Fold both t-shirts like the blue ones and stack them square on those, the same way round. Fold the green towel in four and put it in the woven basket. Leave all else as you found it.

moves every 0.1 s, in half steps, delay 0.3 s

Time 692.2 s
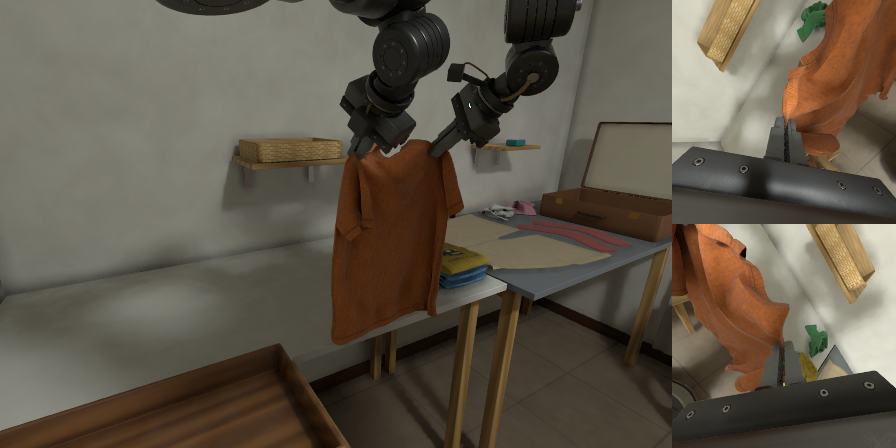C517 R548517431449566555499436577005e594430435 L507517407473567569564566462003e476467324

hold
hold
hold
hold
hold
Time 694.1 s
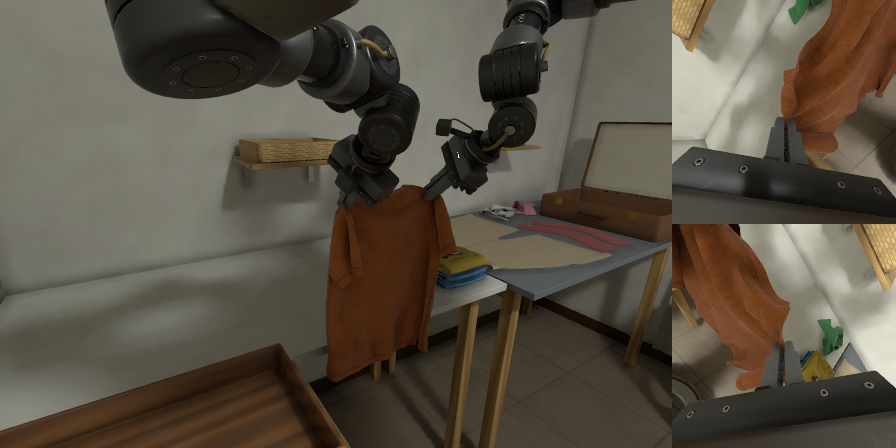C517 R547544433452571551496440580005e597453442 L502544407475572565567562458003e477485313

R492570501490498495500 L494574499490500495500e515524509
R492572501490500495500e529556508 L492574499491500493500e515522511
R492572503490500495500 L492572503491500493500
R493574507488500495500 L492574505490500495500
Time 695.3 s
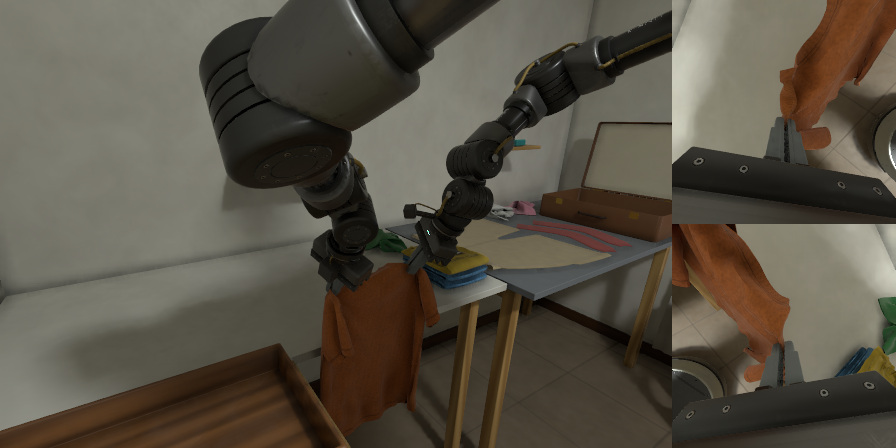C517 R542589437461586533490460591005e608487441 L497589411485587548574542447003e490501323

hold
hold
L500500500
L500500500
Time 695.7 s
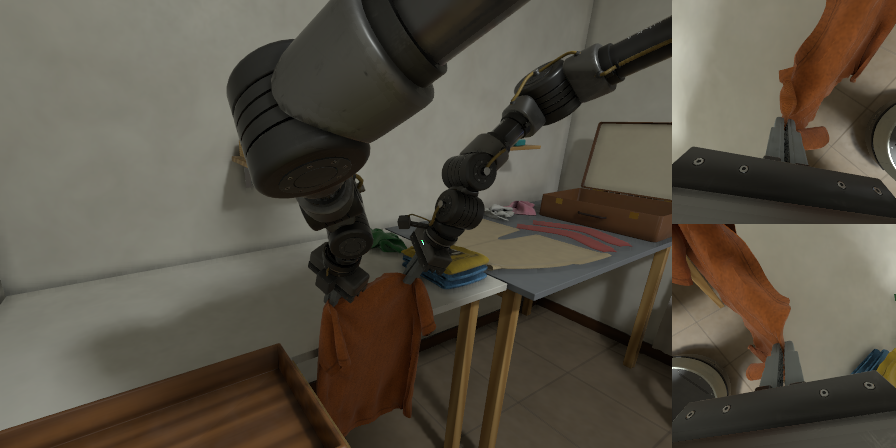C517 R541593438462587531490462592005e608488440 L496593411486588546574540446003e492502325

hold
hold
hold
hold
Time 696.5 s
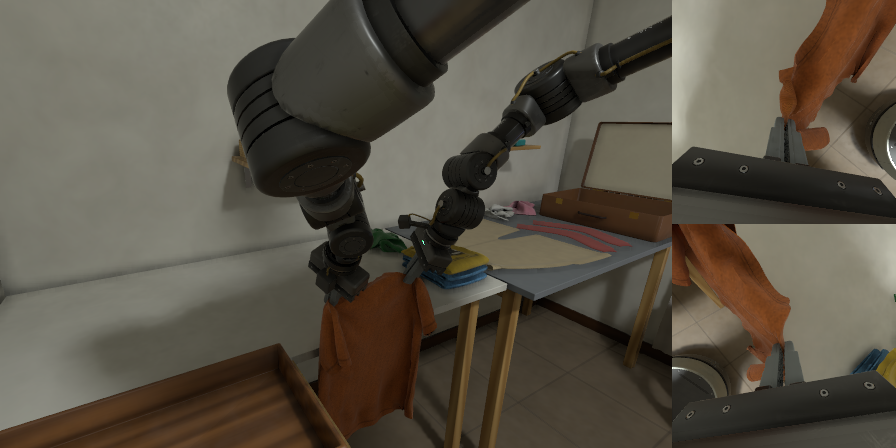C517 R541593438462587532490462592005e608488440 L496593411486588546574540446003e492502325

hold
hold
hold
hold
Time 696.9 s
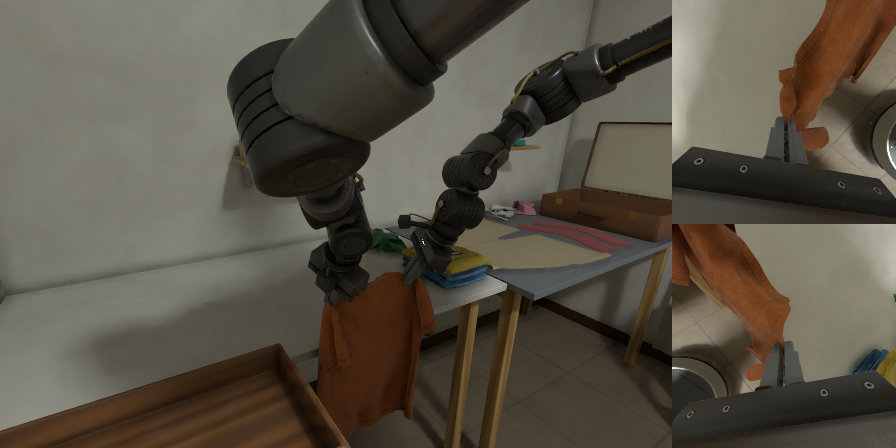C517 R541593438462587532490462592005e608488440 L496593411486588546574540446003e492502325

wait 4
Re518518502
Re536538503
Re546548502
R500500500e544550498
Re544550494
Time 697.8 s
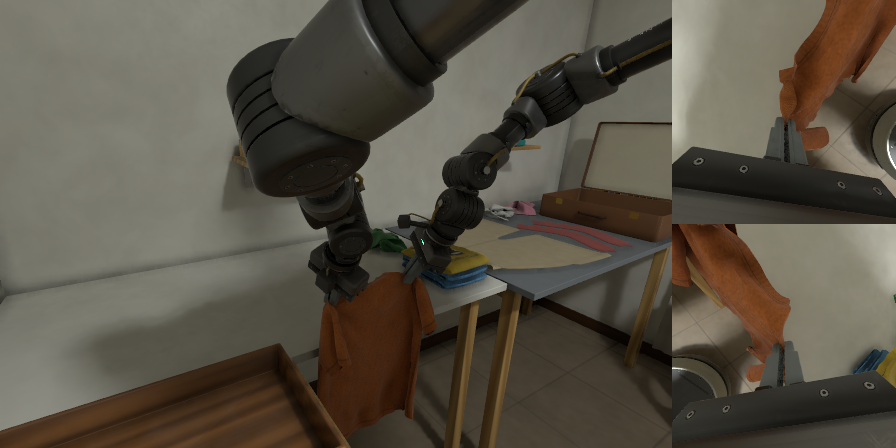C517 R541593438462587531490462592005e612492441 L496593411486588546574540446003e492502325

Re543552488
Re541550484
Re539550483
Re536548479 Le498494504
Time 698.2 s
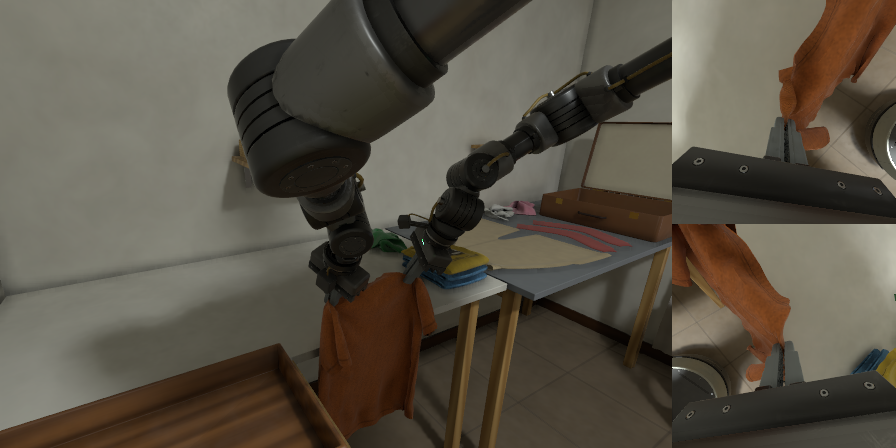C517 R541593438462587531490463592005e620502440 L496593411486588546574540446003e492502325

Re534548475
Re526534480
R500500502
hold
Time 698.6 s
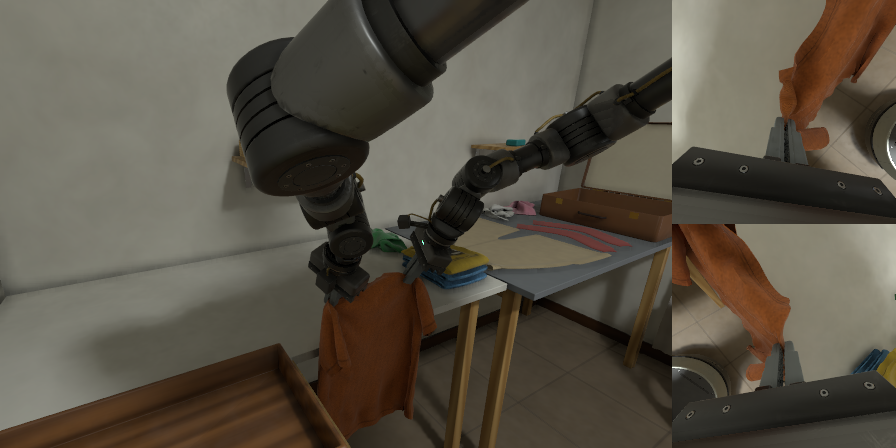C517 R541593438462587531490463592005e628512435 L496593411485588546574541446003e491501325

hold
hold
hold
hold
hold
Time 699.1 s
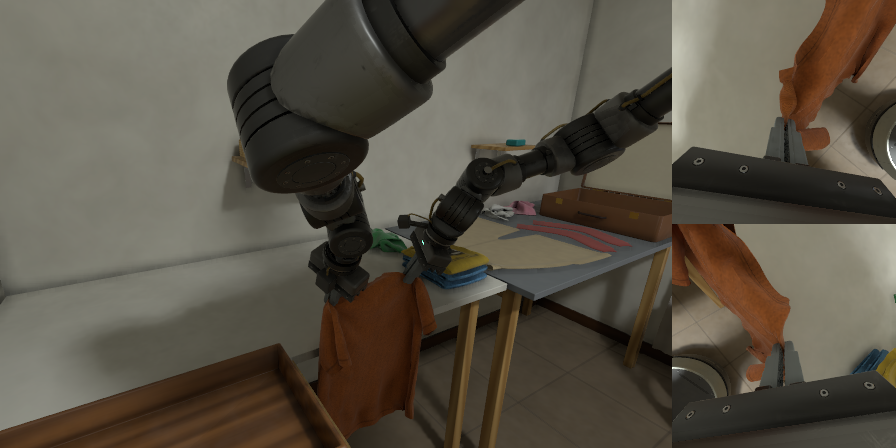C517 R541593438462587531490462592005e629514434 L496593411486588546574540446003e491501325

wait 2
R498508502498500500500 L496508500498500498500
R494516504496500498500 L490516503496500496500
R491526511494500497500 L486526505494500495500
R487528515494500497500 L481528510492500495500
R484528519494500497500 L479530514492500495500
R484526521494500497500 L479526518494500497500
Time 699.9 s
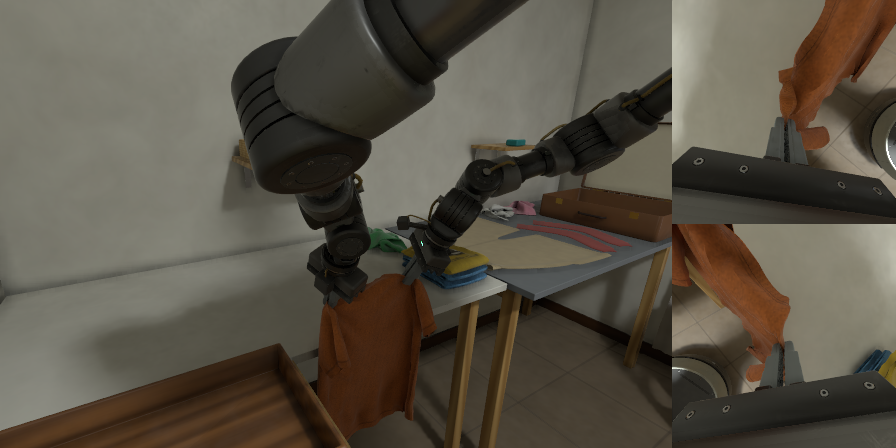C517 R540595439463588530490464593005e627514433 L495595412487589544574538445003e493502328

R482522524494500497500 L480524522494500499500
R482520526 L480522524496500498500
R484514521498500498500 L484516521496500498500
R489510517498500498500 L487510515
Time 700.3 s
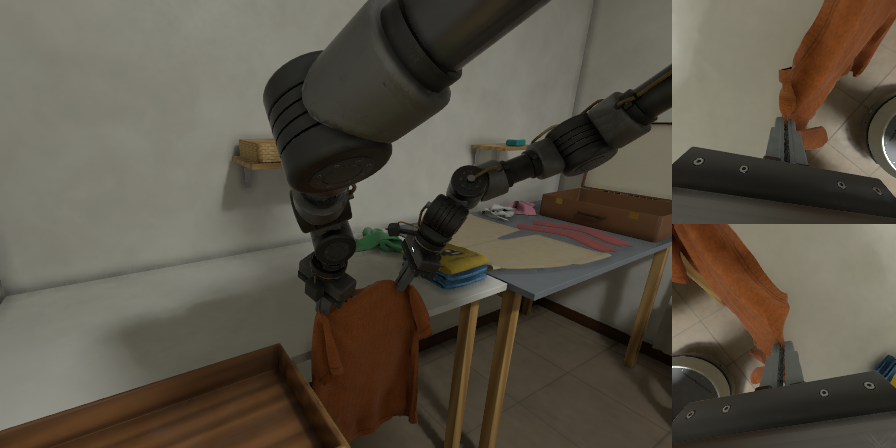C517 R537601443465590526489469594005e620513430 L491601415490591540575533443003e501503336

hold
hold
hold
hold
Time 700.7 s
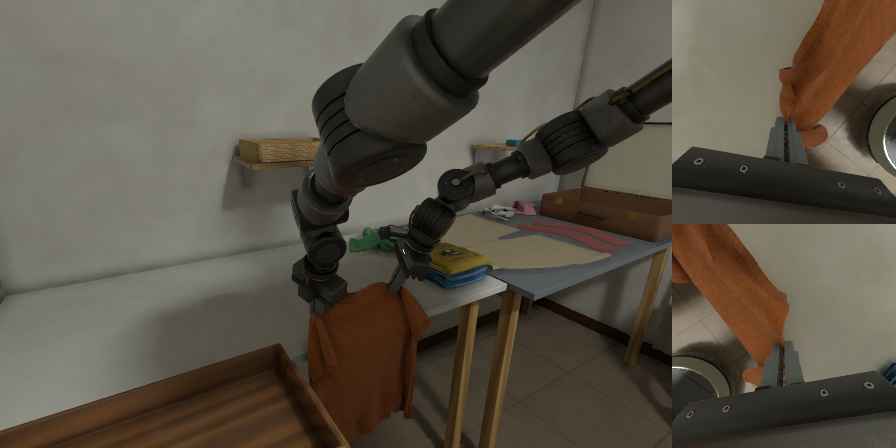C517 R534604447466591524488471595005e615512427 L488604419491592537576531442003e509504344

hold
hold
hold
B501500500
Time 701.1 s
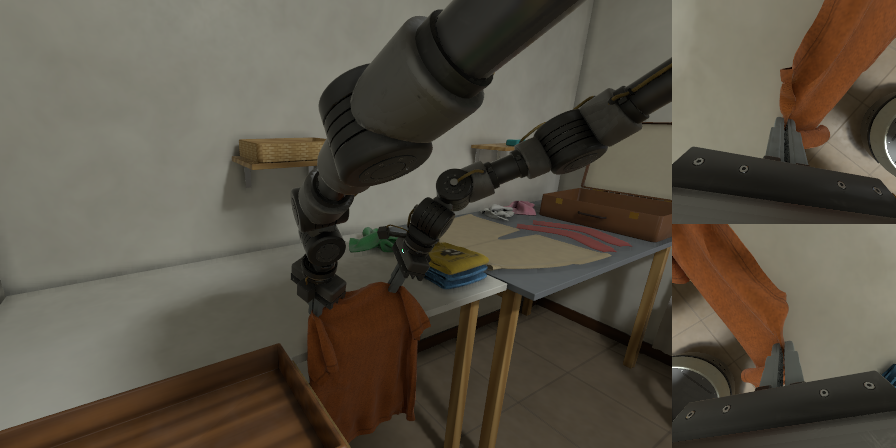C517 R534604447466591524488471595005e615512427 L488604418491592537576531442003e509504344

B508500499
B520500497
B535500495
B546500493
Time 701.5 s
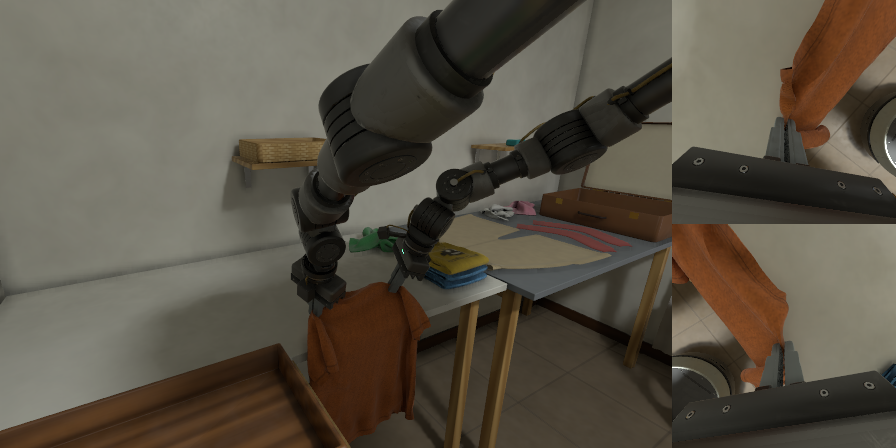C517 R534604447466591524488471595005e615512428 L488604419491592537576531442003e509504345

B555500492
B559499491
B561499490
B558499491
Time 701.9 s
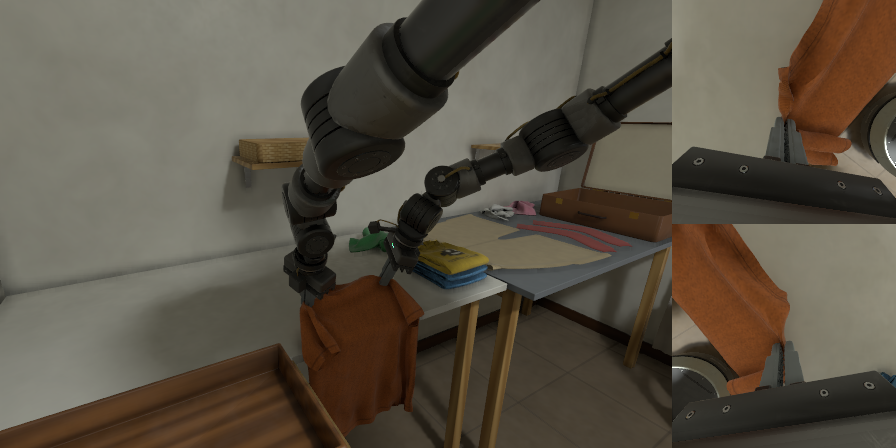C517 R526604460467591524490471595005e605512442 L479604432491592538575531441003e498504360

B551500494
B541500495
B530500496
B515500497
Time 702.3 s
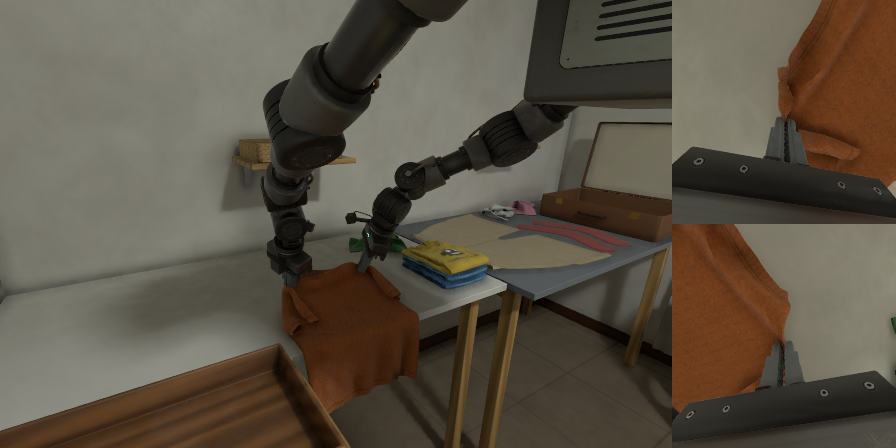C517 R514604482468591525492471595005e593512460 L467604455493592538573531439003e484503381

hold
hold
hold
hold
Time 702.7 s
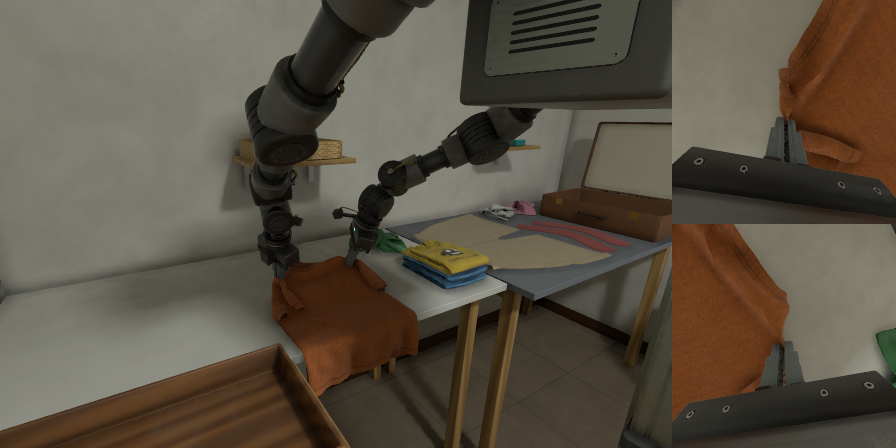C517 R508605491468591525493471596005e589512466 L461605465493592537573530438003e479504389

hold
hold
hold
hold
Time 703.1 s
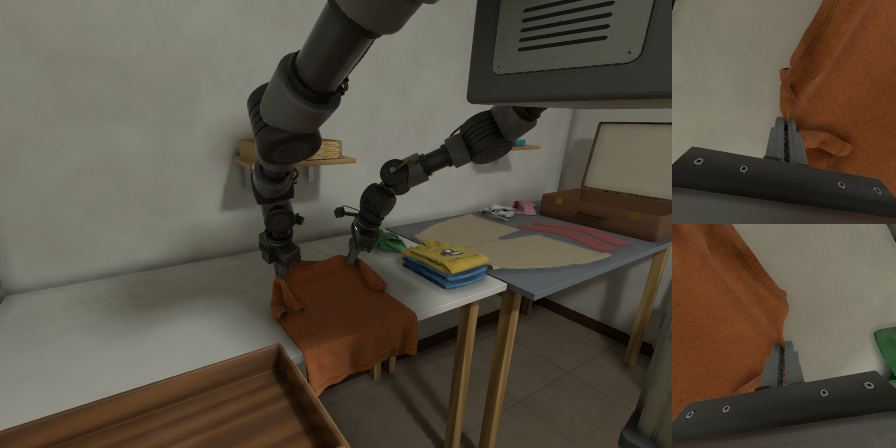C517 R509604490468591525493471595005e589512466 L461604464493592538573531439003e479504388

hold
hold
hold
L500502500
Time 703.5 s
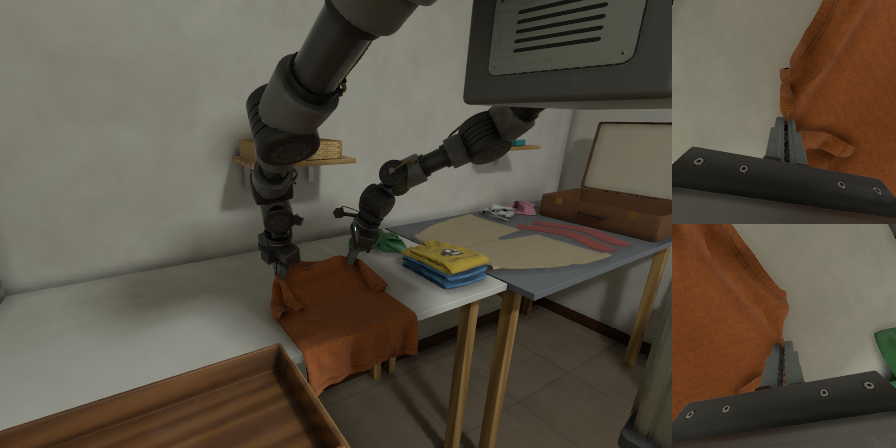C517 R509604490468591525493471595005e589512466 L461604464493592538573531439003e479504388

R500508500e500510500 L500508500e500510500
R502522498e500524500 L502522498e500524500
R502536498e500538500 L500536498e498536500
R500538500e500538502 L498538500e498536500
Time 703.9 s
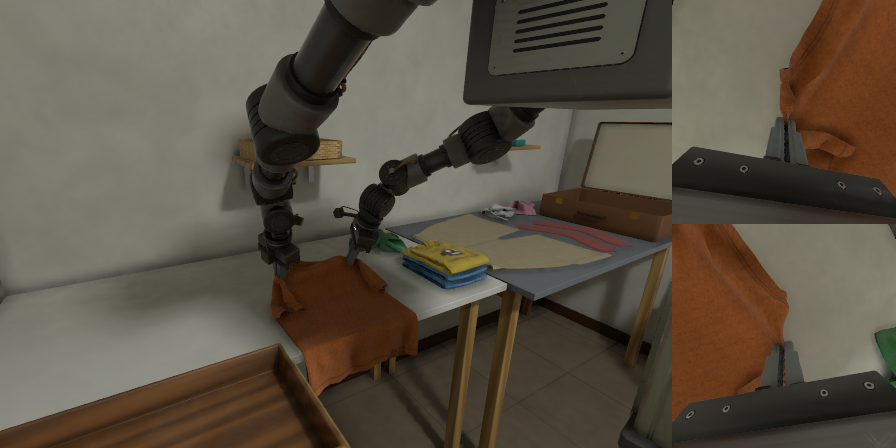C517 R509604490468591525493471595005e589513466 L461604464493592538573531439003e479504388

R498528502e500528502 L498526502e498528500
Le498510500
hold
hold
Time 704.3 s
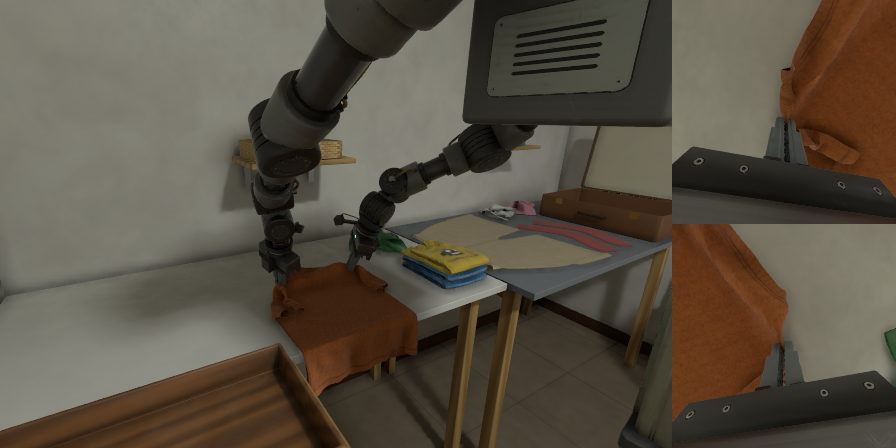C517 R509611490468591525493471595005e589520466 L461611464493592538573531439003e479511388

hold
L500502500
hold
B507500499
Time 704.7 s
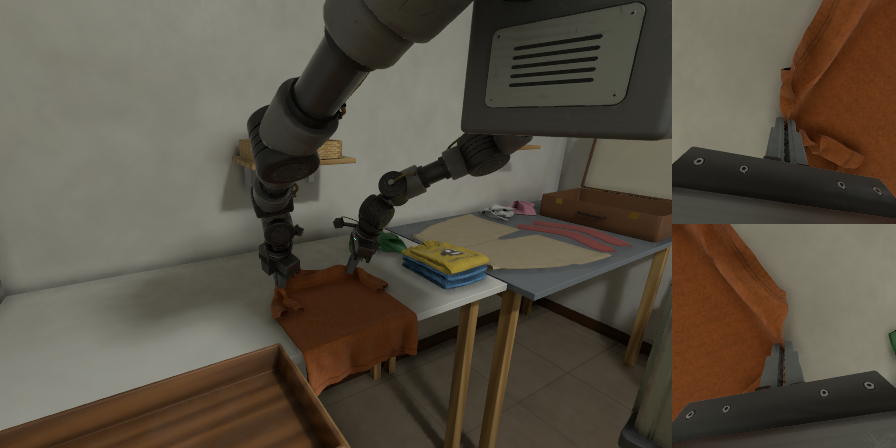C517 R509611490468591525493471595005e589520466 L461611464493592538573531439003e479511388

B520500498
B535500496
B546500494
B555500492
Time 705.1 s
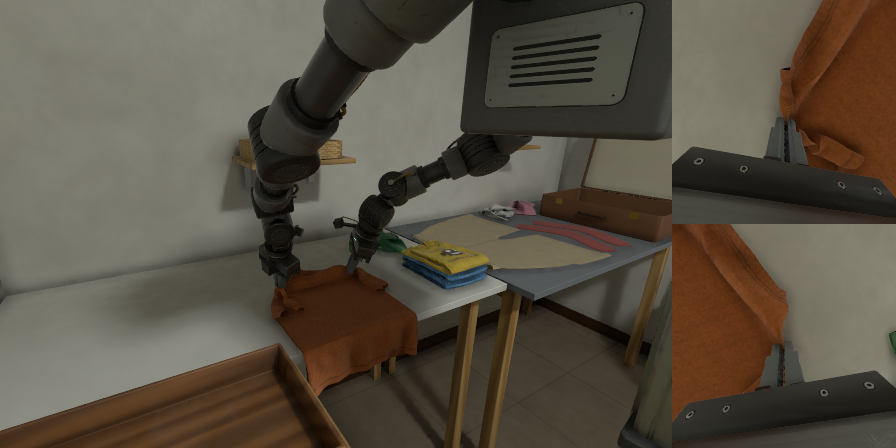C517 R508611491468591526493471595005e587520469 L461611465493592538573531439003e477511391

R498504504 B559499491
B558499491
B551500494
B542500497
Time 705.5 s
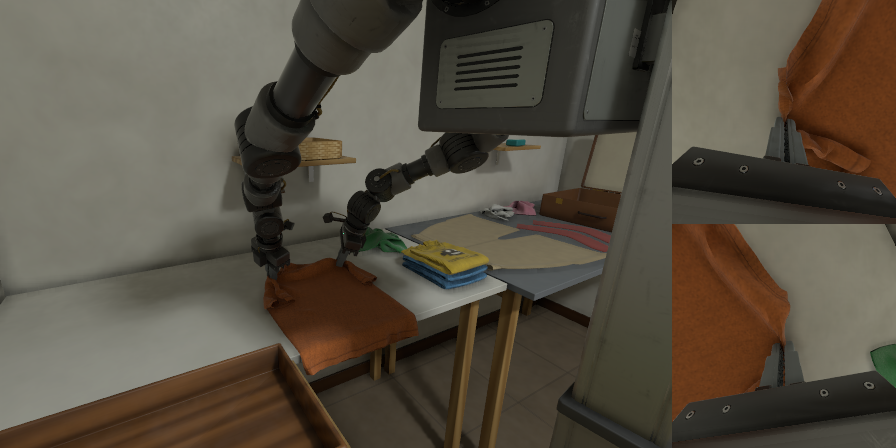C517 R498612509468591526495471596005e576520486 L450612483494592538572531437003e465511411

B530500496
B516500497
hold
hold
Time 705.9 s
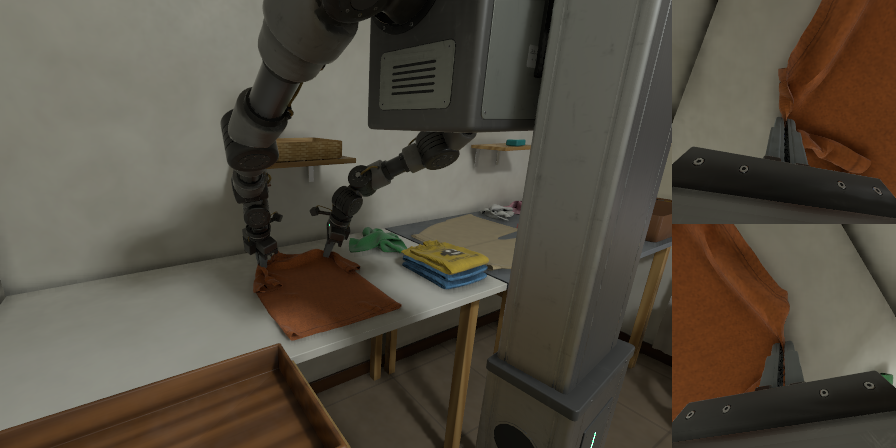C517 R489612526469591526497471596005e567520500 L440612502494592538571530436003e455511427

hold
hold
hold
hold
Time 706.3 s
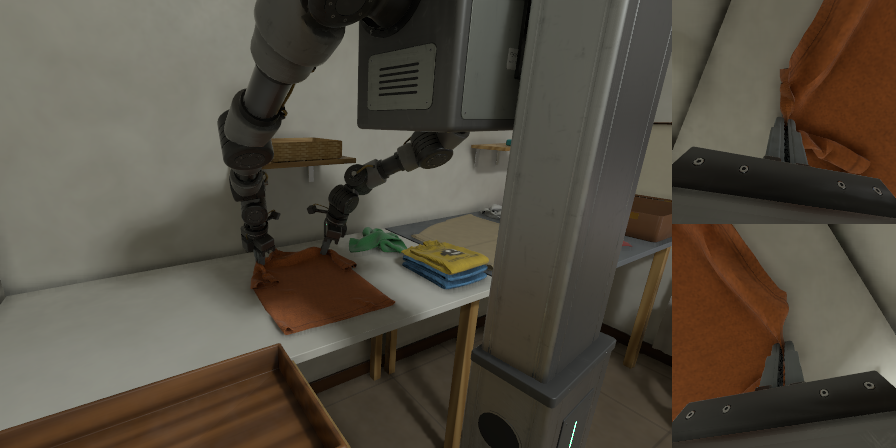C517 R488611528469591527497471596005e567520501 L440611504494592538570531436003e454511428

hold
hold
hold
hold
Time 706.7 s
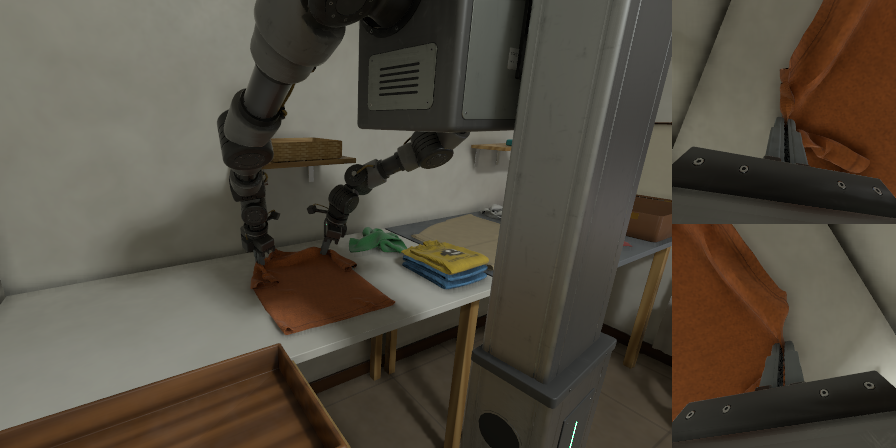C517 R488612528469591526497471596005e567520501 L439612504494592538570531436003e454511428

hold
hold
R500498500e504504504 Le490502495
Re507510509 Le477506490
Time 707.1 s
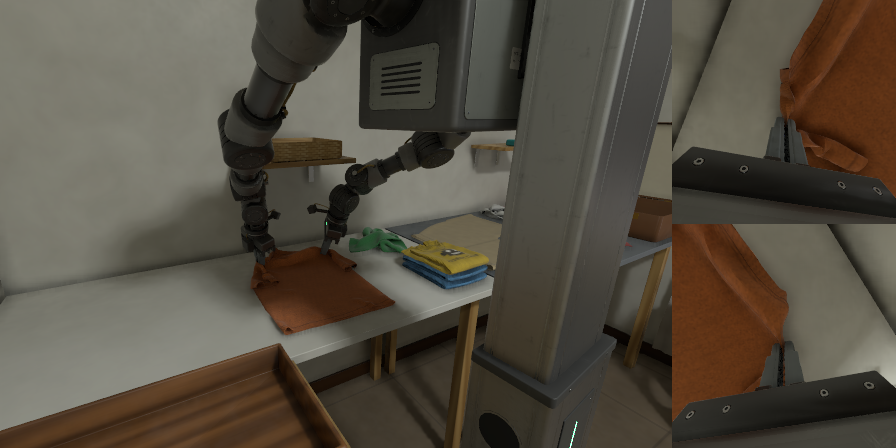C517 R488611528469591527497471596005e567520501 L439612504494592538570531436003e454511428

Re511516513 L500498500e469510487
R500498500e511520515 L498498500e465512487
Re513524517 Le465516485
Re513528517 Le465518485
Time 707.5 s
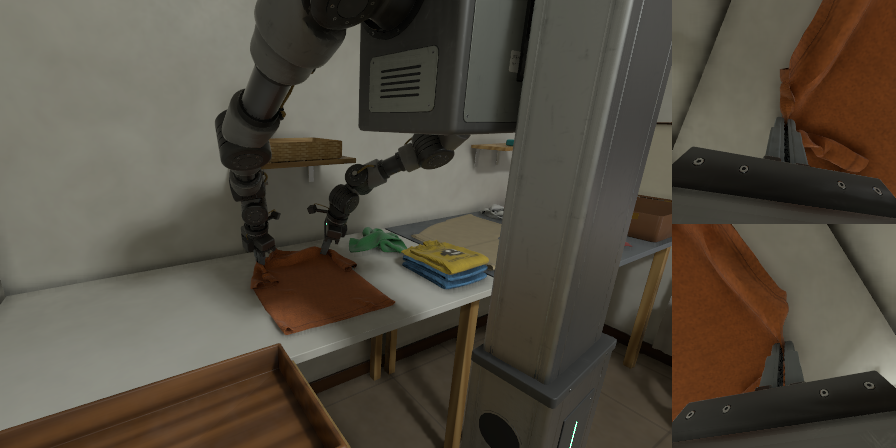C517 R488611528469591527497471596005e568522503 L439612504494592538570531436003e450512426

Re511530517 Le467520487
Re509530515 Le469518491
R500500500e507528513 Le473518492
Re505524512 L500500500e479518494
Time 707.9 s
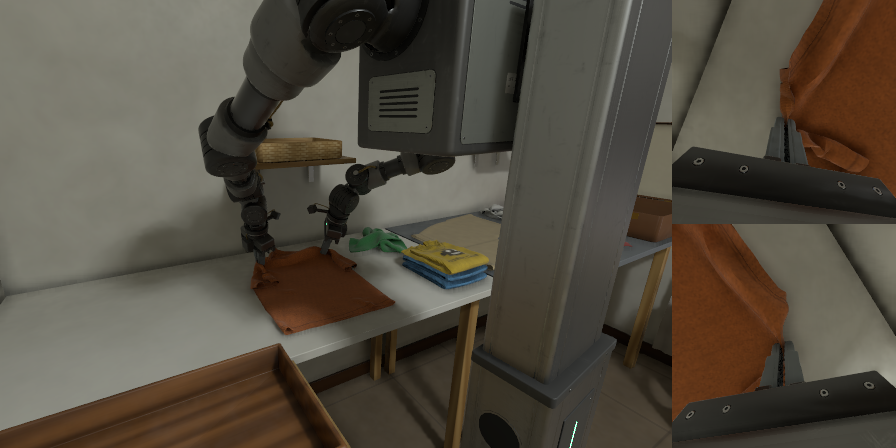C517 R488611528469591527497471596005e571527506 L439611504494592538570531436003e443516423

Re503520510 Le483516493
R500502500e503516508 Le488512497
Re500512504 L500500500
hold
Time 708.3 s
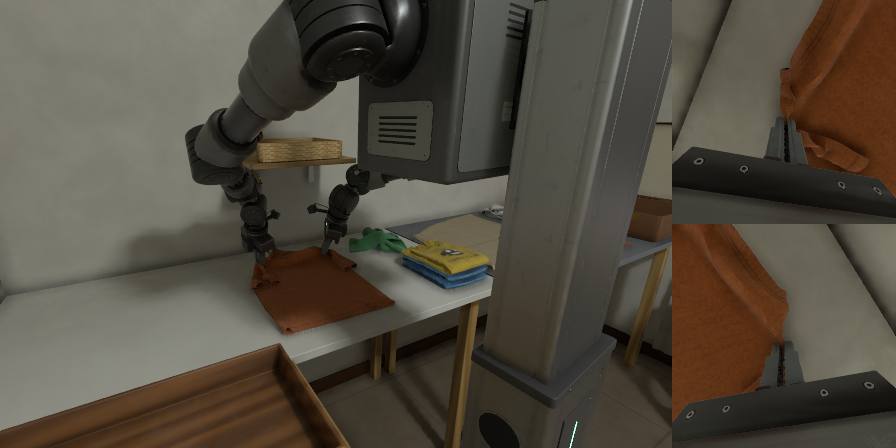C517 R488611528469591527497471596005e572532509 L439612504494592538570531436003e439520422

hold
hold
hold
hold
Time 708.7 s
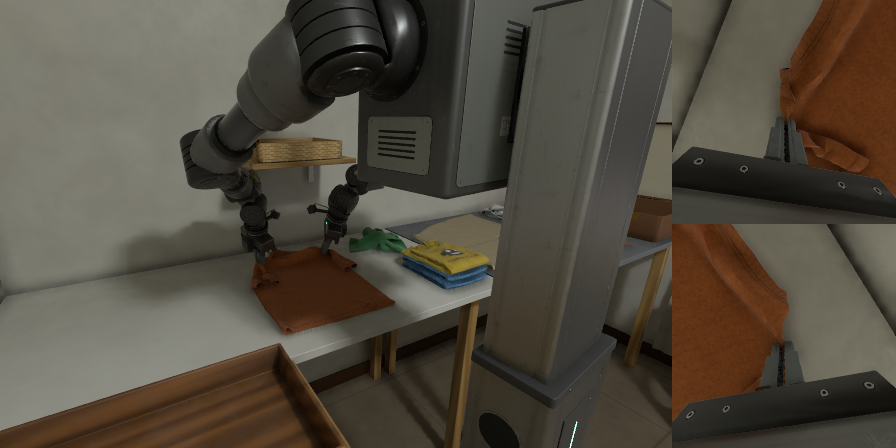C517 R488611528469591527497471596005e572534509 L439611504494592538570531436003e438521421

hold
R500504500 L500504500500498502500
R500508502502498500500 L500508500
R500512502504498498500 L500512500502496504500
R500514504506498497500 L500514500504494506500
R498516504506498497500 L500516500504494506500
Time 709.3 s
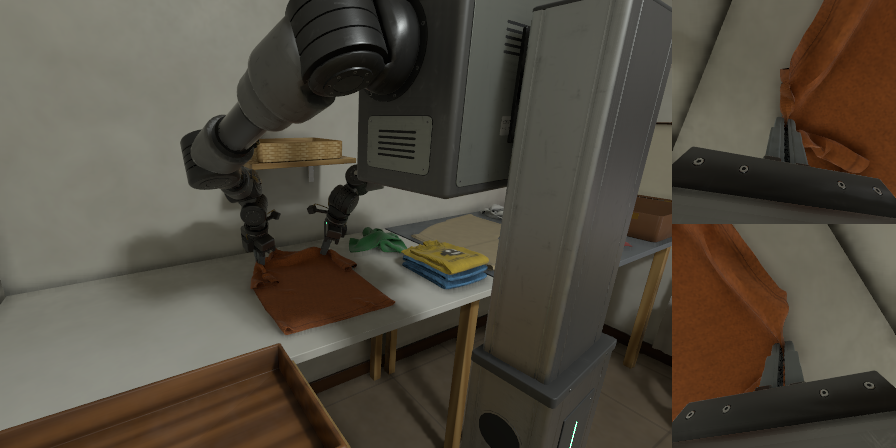C517 R488612528469591527496471596005e572534509 L439612504493592538571531437003e438521422

R498516504506496497500 L498516502504494506500
R498514502506496497500 L500514502502496504500
R500510502504498500508 L500510502500496502510
R500504502 L498502502500498502509
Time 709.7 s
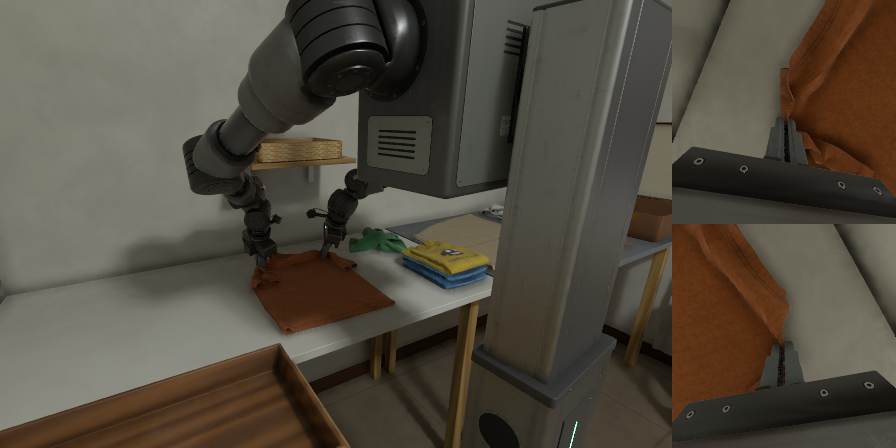C517 R488615529470591530494467594005e571535508 L439615504488591541572536440003e439524421

R501498506500500500516 L496498502502500502517
R499496506 L496496502500500500500
R498498504500500500507 L496498504500500500516
R498498504 L497496506
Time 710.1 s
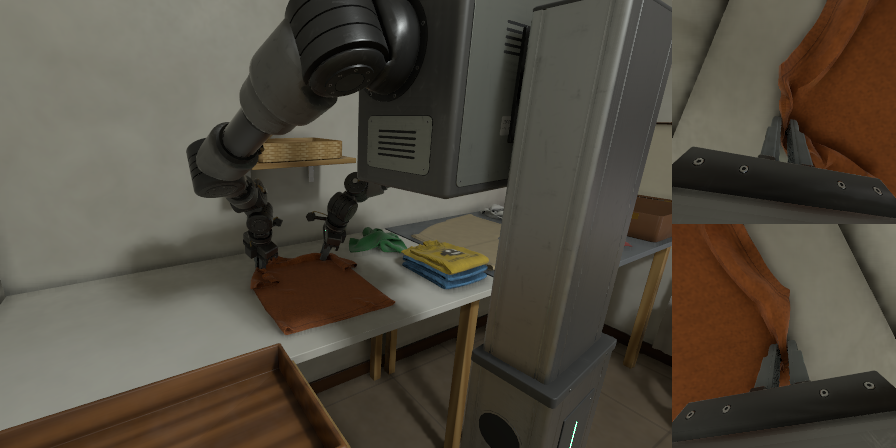C517 R488616530470590531493465594021e570535508 L439616505486590541572537442012e440525421

R501498506500500500508 L496498502500500500508
R501496506 L496498504
R501498508 L496500504
R499496516504500502500 L493496507
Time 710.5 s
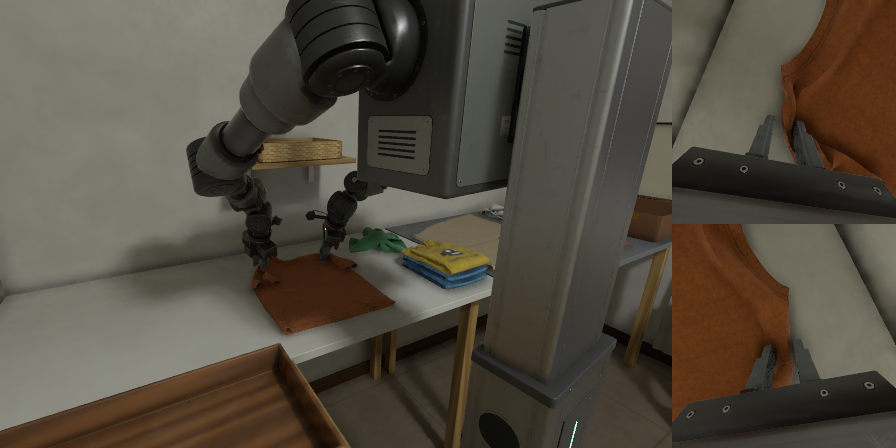C517 R487615531470590531493465594036e570534508 L438615505486590541572537442036e440524422

R498496524508500503500 L489496509
R496496528508500505500 L487496511
R496494528508500505500 L489494509
R499484516508500505500 L492484505506500503500
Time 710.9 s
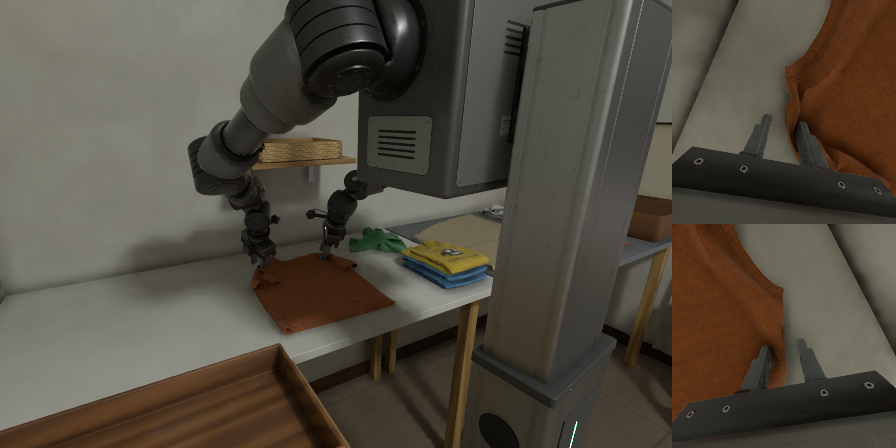C517 R487615534469589533493463593036e571534509 L436615507486590541572537442036e441523423

R502472500508502505500 L500470498510500505500
R511460485507506507500 L507460483510496505500
R517452468505510510505 L517452468510492501504
R528450453503512510500 L528450451508488495500e449488446
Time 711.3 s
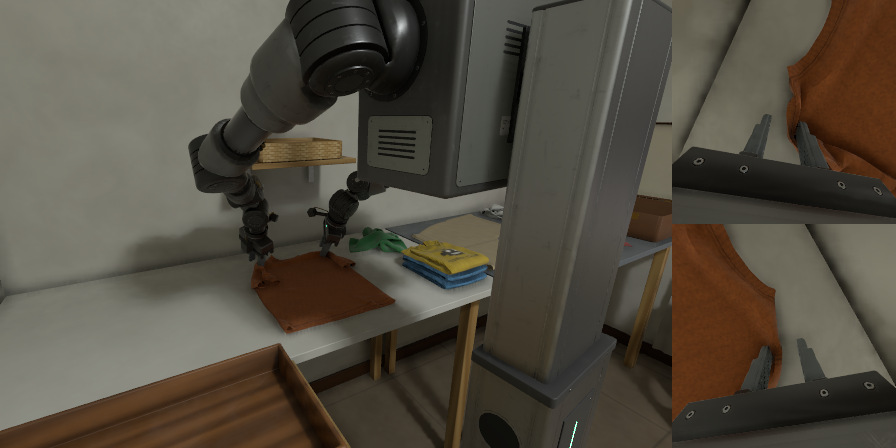C517 R487612537466586538495458590036e573533510 L435612508485589544572540443036e439523421

R531454445501512508500 L531452445505488494500
R523470460 L523470462504492496500
R509488483498502502500 L511490483500496498500
Re500496504
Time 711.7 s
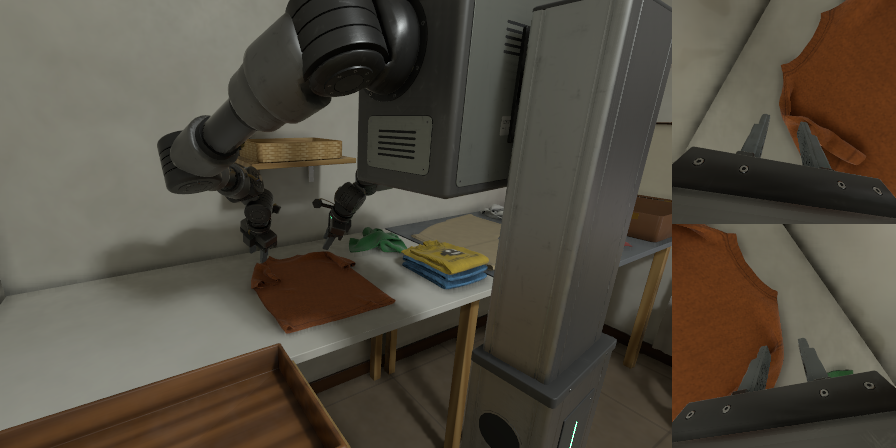C517 R492602529464583543505455589041e582536512 L440602499483586548576543451040e429520411

hold
hold
hold
L500498498
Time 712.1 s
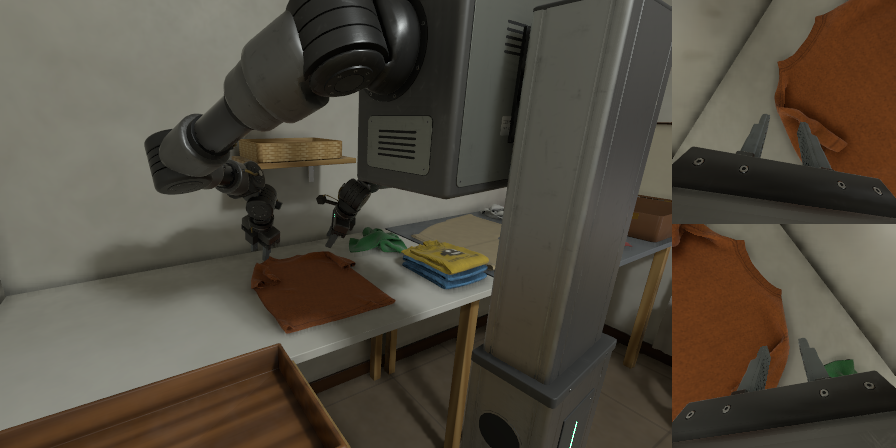C517 R493601527463583543506456590041e584536512 L441601497482586547577542452040e428521409

hold
hold
hold
hold
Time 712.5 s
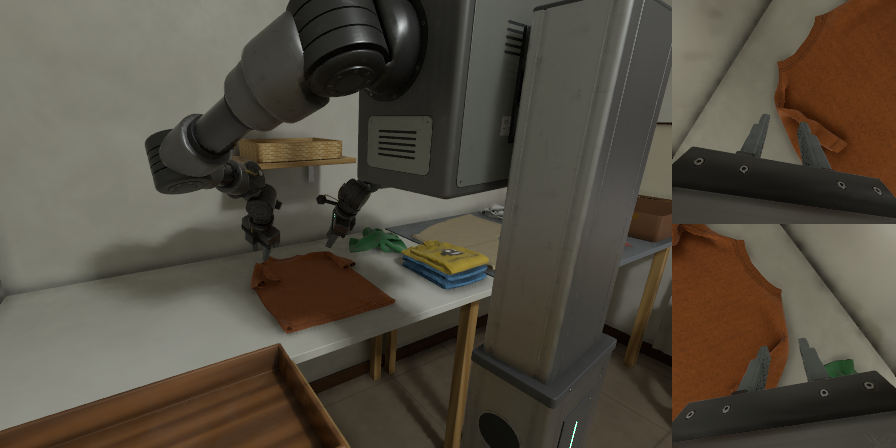C517 R493601527463583543506456590041e584536512 L441601497482586547577542452040e428520409

hold
hold
R500490500e500490500 L500490500e500490498
R500474500e500474500 L500474500e500474498
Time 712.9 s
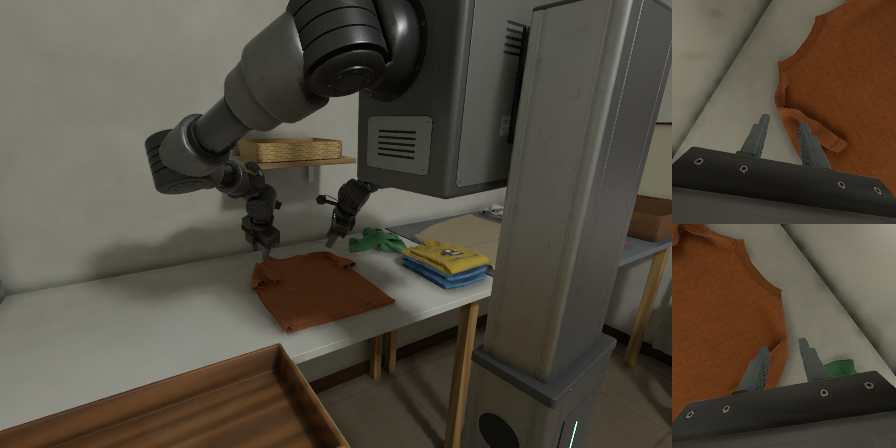C517 R493601527463583543506456590041e584536512 L441601497482586547577542452040e428520409

R500456500e500458502 L500456500e498458498
R502446498e500454502 L502446498e496452498
R502446498e500456500 L500446498e496452498
R502452500e500456500 L500452500e498454500
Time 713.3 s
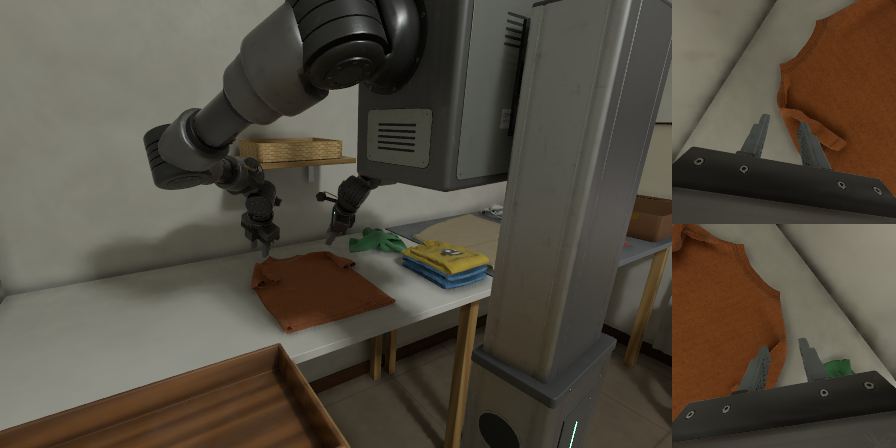C517 R493596527463583543506456590041e583531512 L441596497483586547577542452040e428516409

R500460500e500458500 L500460502e500458500
R500466500e500458500 L500466502e502462500
R500480500e500468498 L500480500e504472500
hold
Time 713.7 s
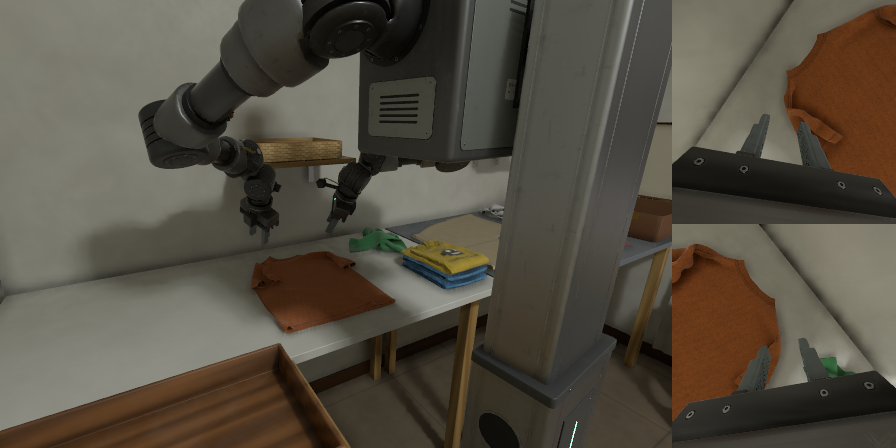C517 R493586527463583543506456590041e584522512 L441586497482586547577542452040e427506409

hold
hold
hold
hold
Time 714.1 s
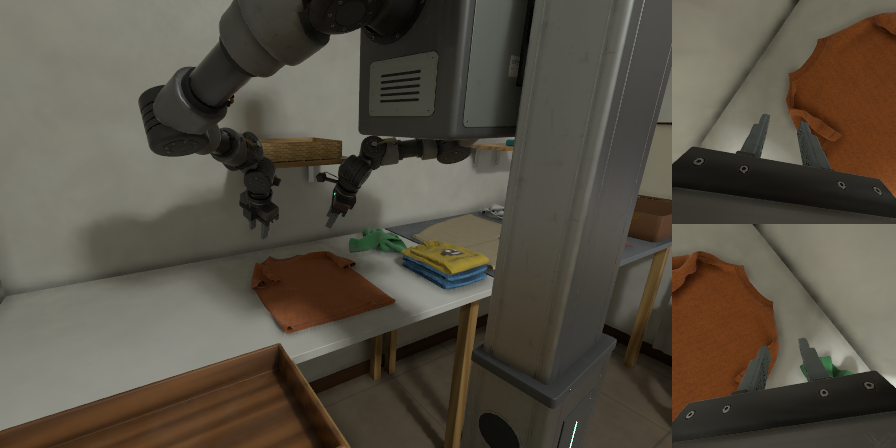C517 R493583527463583543506456590041e584518512 L441583497482586547577542452040e428503409

R502500498498508502500 L509502489500496498500
R504504496496516502500 L518508476499492494500
R505510494494524504500 L527514466497488492500
R505512492492528505500 L531518459495486490503
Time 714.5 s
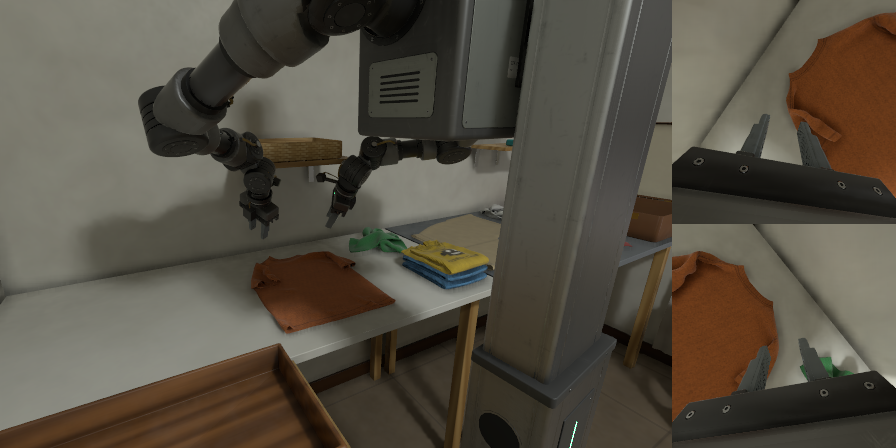C517 R493583527464583543507457590041e584519512 L441583497482586547578542453040e428503409

R507514491491532507500 L534520457495486488500
R507514491489532507500 L536520455495484488500
R507514491489532507500 L538520457495484490500
R505514492491532507503 L541520458493484491500e507518493
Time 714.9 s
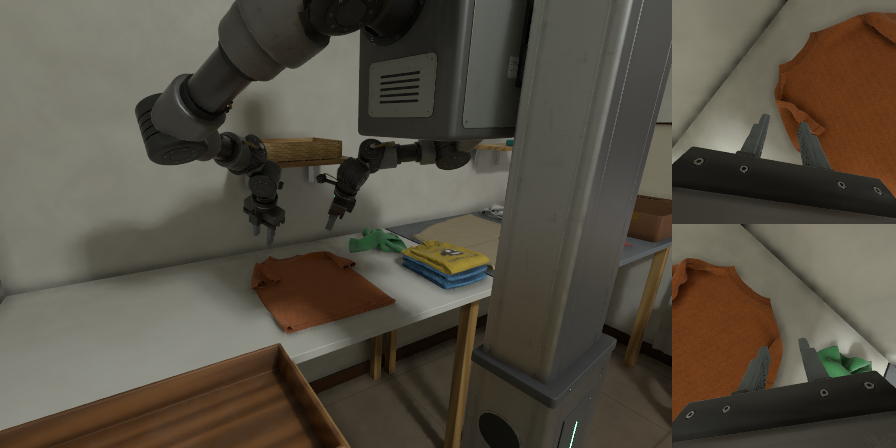C517 R494586525469584545526462589041e582523507 L447587489484589544585535460041e428507405

R505512492490532505500 L539520463493486489500e508516495
R505514492490532505500 L539518465493484489500e510518495
R507512493491532507500 L539518465493484489500e514520497
R507512491491532507500 L541518464491484491500
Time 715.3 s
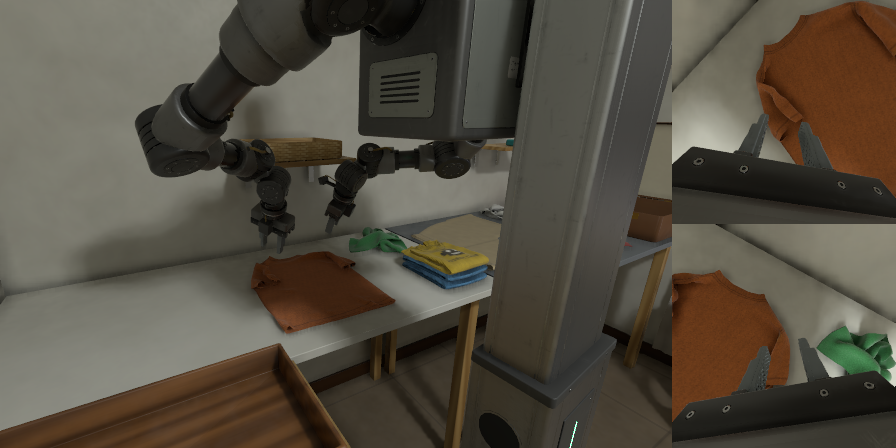C517 R495589524475586545547470583041e581529502 L455591480486591538591527468043e429512403

R507514491491532507500 L539518467489484491500
R505514492490530505500 L541518468489486491500
R507514491490532505500 L544520470489486489500
R507512493491532507503 L544518472489484489500
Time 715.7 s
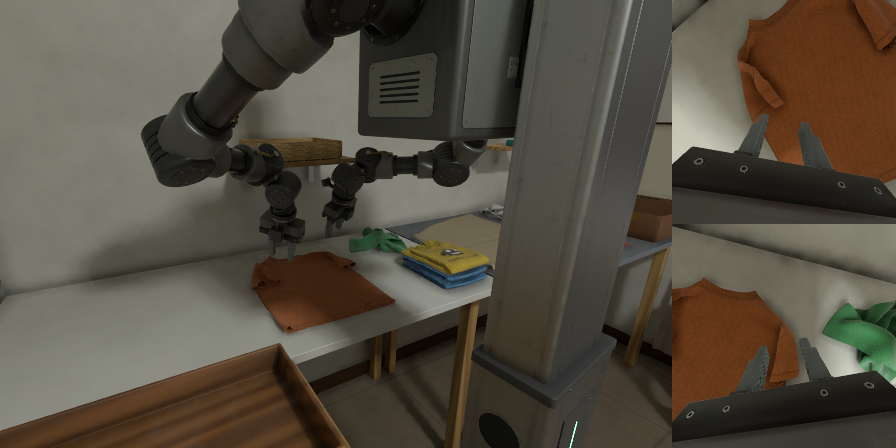C517 R497591522481588543566479572044e579533496 L463594473489594532596519478043e433516403

R507514491491532507500 L546518472489484489500
R505512494491532507500 L546516474489484491500
R505512492491532507500 L546516476489484491500
R507514491491532507500e493508485 L548518476489484489500
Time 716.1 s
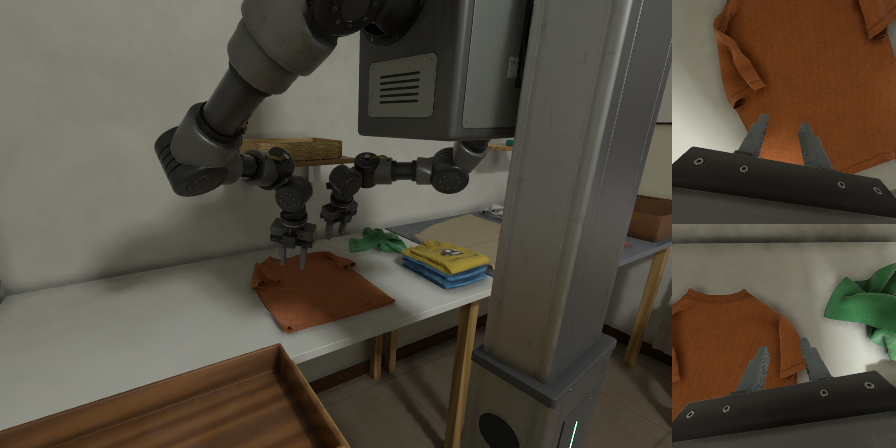C517 R498594521487590541581486556045e578536491 L472598467493597524599510487043e437520404

R507514491490530505500e493506485 L548518478489484489500e519506516
R505514492490530505500 L550518478489486491500e516496525
R507514491491532507500 L549516482491486491500e514492527
R505512492491532507500 L549516482489486491500e516498525
